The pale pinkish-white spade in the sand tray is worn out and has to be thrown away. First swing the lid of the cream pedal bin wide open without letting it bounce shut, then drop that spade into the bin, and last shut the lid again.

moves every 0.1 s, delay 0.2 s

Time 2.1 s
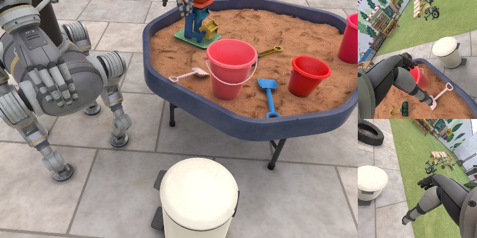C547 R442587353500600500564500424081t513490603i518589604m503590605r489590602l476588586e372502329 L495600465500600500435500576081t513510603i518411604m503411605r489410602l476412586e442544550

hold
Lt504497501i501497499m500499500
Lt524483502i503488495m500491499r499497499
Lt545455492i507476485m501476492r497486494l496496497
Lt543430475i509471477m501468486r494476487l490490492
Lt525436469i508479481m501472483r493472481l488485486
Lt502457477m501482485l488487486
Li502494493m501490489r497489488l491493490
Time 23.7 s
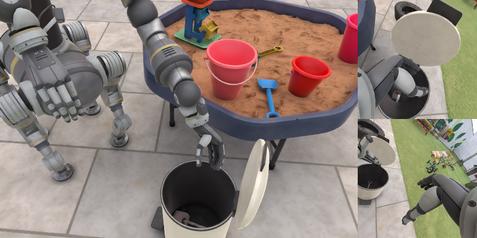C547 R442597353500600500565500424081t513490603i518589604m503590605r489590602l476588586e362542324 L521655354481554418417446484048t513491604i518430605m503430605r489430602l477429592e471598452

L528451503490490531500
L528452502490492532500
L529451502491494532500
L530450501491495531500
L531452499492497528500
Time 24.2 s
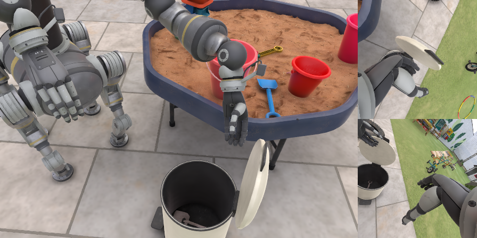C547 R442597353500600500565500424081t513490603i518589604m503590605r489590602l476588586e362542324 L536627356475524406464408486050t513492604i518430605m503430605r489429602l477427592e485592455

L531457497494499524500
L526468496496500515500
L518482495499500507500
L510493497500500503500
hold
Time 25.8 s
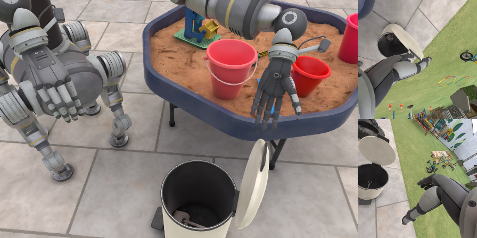C547 R442597353500600500565500424081t513490603i518589604m503590605r489590602l476588586e362542324 L553603354473502404507400496045t562439580i527385587m504379594r484389592l465407582e501573441

Lt499498499
L500501499i500499499
L500508493500499500500
L499516486
L498520483499499500500
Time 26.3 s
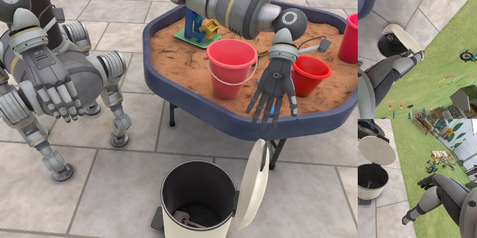C547 R442597353500600500565500424081t513490603i518589604m503590605r489590602l476588586e362542324 L553603354473502404507400496042t558427573i529378579m505368582r481376578l459397571e501573441

L495518485
L490510492502500497500
L485503499503501494500
L481501503503502494500
L479501504503503493500
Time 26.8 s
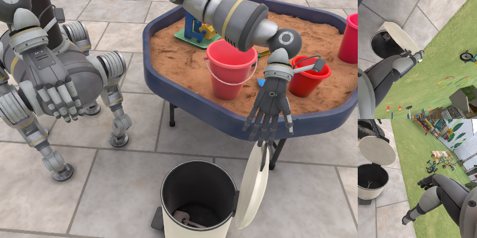C547 R442597353500600500565500424081t513490603i518589604m503590605r489590602l476588586e363542324 L551611347474502404505400496042t558426573i529377578m505368582r481376578l459397570e500571435

L476501504502504492500
L471502505502506491500
L466504507502507488500e487520525
L461507508501509486500
L456511510501510484500
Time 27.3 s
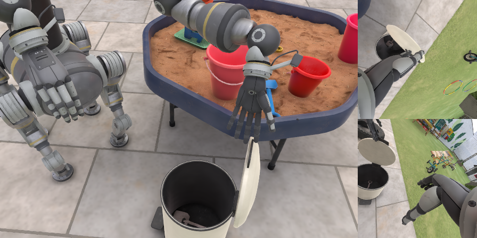C547 R442597353500600500565500424081t513490603i518589604m503590605r489590602l476588586e362542324 L538612349468512406490401491042t558426573i529377578m505368582r481376578l459397570e493583445

L454514511501511483500
L455517512501511483500
L456520513501511483500
L457523514500511484500
L459526514500511484500
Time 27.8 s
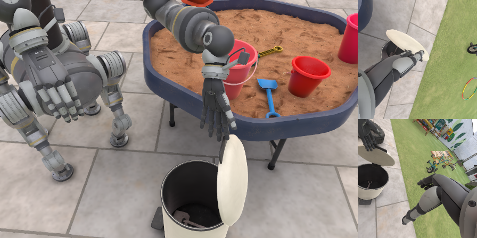C547 R442597353500600500565500424081t513490603i518589604m503590605r489590602l476588586e362542324 L514619355457526413458409493042t558426573i529377578m505368582r481376578l459397570e483594460

L461529514500511484500
L463531514500510484500e483506522
L465533514500509484500
L467535514500509485500
L469538513500509485500
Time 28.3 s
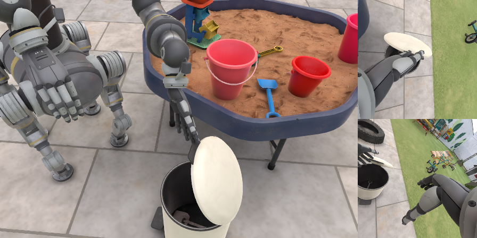C547 R442597353500600500565500424081t513490603i518589604m503590605r489590602l476588586e362542324 L492635363451541423432427504042t558426573i529377578m505368582r481376578l459397570e472599474

L472540513499509485500
L474542513498508486500
L476544512498507487500e480504504
L480546511497507487500
L483546510496507488500
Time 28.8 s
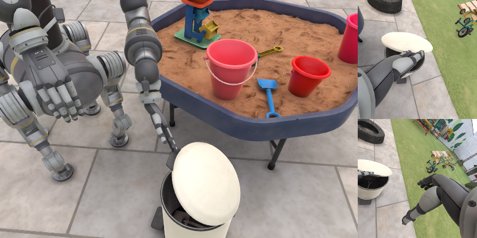C547 R442597353500600500565500424081t513490603i518589604m503590605r489590602l476588586e362542324 L475656371452554430416449518042t558426573i529377578m505368582r481376578l459397570e460602481

L486547510495507489500
L490545510494507490500
L494539508493507492500
L497531506494506494500m501500500
L498523505495505496500
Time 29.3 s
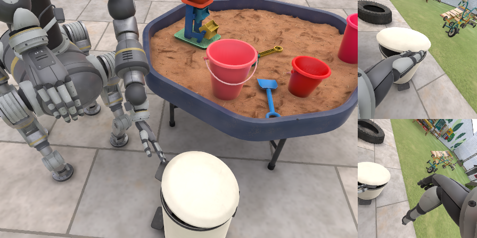C547 R442597353500600500565500424081t513490603i518589604m503590605r489590602l476588586e362542324 L466682376456558432410471533042t558426573i529377578m504368582r481376578l459397570e450605476

L499517504496504498500
L500511503497503499500
L500507502498502499500
L500505501499501499500m502500500
L501505501499501499500
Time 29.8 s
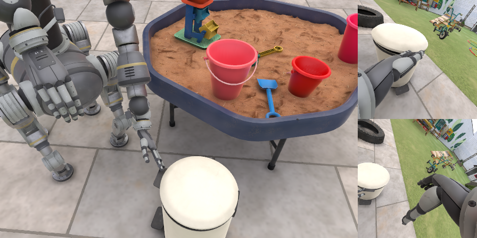C547 R442597353500600500565500424081t513490603i518589604m503590605r489590602l476588586e362542324 L465694379453555431412480544042t558426573i529377578m504368582r481376578l459397570e452605465

L501505502499502499500
L500505501
hold
L500501500
L501501501
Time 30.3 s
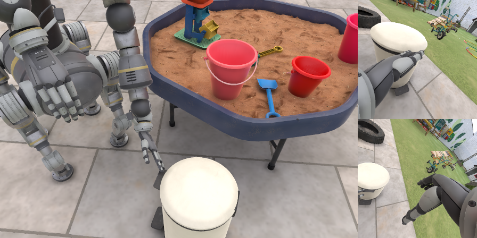C547 R442597353500600500565500424081t513490603i518589604m503590605r489590602l476588586e362542324 L465697380452554431413482546041t558426573i529377578m505368582r481376578l459397570e453604459

L501502501
Lm502499499
hold
L500500501
hold
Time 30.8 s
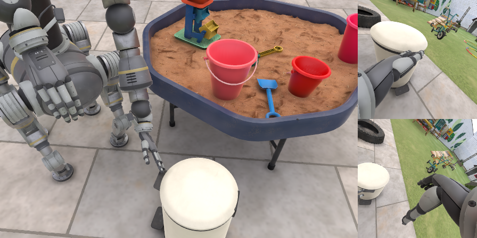C547 R442597353500600500565500424081t513490603i518589604m503590605r489590602l476588586e362542324 L465698380452554431413482546042t558426573i529377578m505368582r481376578l459397570e453604457

hold
Lm501500500
Le505500500
hold
Le508499500
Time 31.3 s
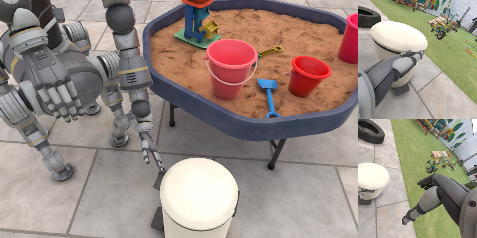C547 R442597353500600500565500424081t513490603i518589604m503590605r489590602l476588586e362542324 L465698380452554431413482546042t558426573i529377578m505368582r481376578l459397570e453604458

hold
Lm500500499e509499499
hold
Le509498497
Lm500499498
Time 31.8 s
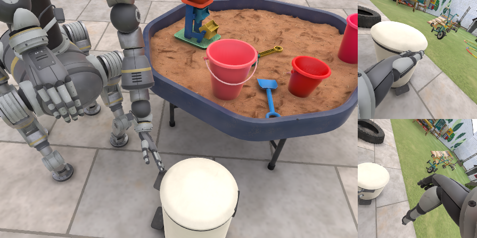C547 R442597353500600500565500424081t513490603i518589604m503590605r489590602l476588586e362542324 L465698380452554431413482546041t558426573i529377578m505368583r481376578l459397570e457603458

L501500500m500498497e508498496
Lm500498497e509498496
hold
Lm500497496e507498495
Lm500498497
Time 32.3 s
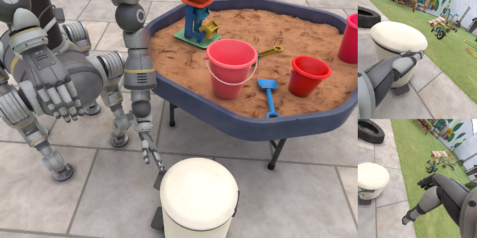C547 R442597353500600500565500424081t513490603i518589604m503590605r489590602l476588586e362542324 L465698380452554431413482546041t558426573i529377578m505370585r481376578l459397570e461602456

Le508497493
L498498504
L497494510
L492487520
L489478526e521495551
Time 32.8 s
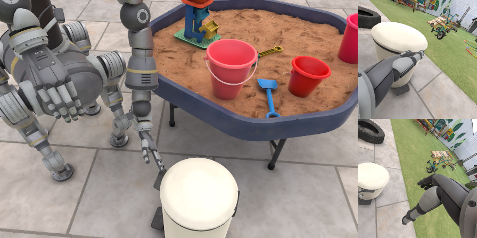C547 R442597353500600500565500424081t513490603i518589604m503590605r489590602l476588586e362542324 L465697381452554431413482546041t558426573i529377578m504370585r481376578l459397570e465601455

L488470527e520491555
L489463524e516488553
L491459520e513485548
L492458517e512484540
L492465513e511486529
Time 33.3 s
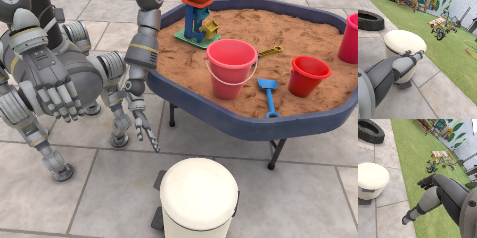C547 R442597353500600500565500424081t513490603i518589604m503590605r489590602l476588586e362542324 L459682395452555431413482546041t558426573i529377578m505370585r481376578l459397570e475597482

L494475509
L497485505
hold
hold
hold
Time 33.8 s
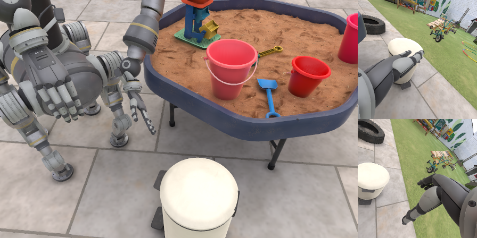C547 R442597353500600500565500424081t513490603i518589604m503590605r489590602l476588586e363542324 L457668400452554431413482546041t558426573i529377578m505370585r481376578l459397570e480590496

hold
hold
hold
hold
hold
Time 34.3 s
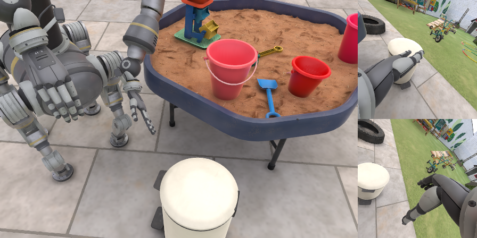C547 R442597353500600500565500424081t513490603i518589604m503590605r489590602l476588586e363542324 L457668400452554431413482546041t558426573i529377578m505370585r481376578l459397570e480590496

hold
hold
hold
hold
hold
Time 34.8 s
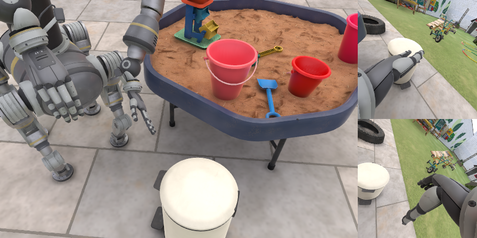C547 R442597353500600500565500424081t513490603i518589604m503590605r489590602l476588586e363542324 L457668400452554431413482546041t558426573i529377578m505370585r481376578l459397570e480590496

done
